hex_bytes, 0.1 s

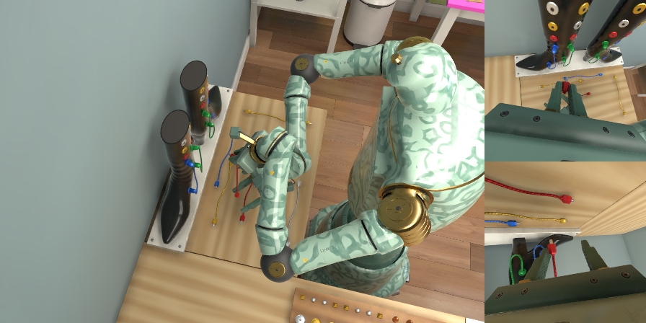R 18 1350 607, -76 57 -31, 37 -1 -93, 60. L 1 1140 640, -48 82 31, 55 0 84, 14. Base. Camera 1459, 1 88 48, 100 -2 0

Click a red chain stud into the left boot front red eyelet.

800800800800800800738800800800800800800FF9800800800
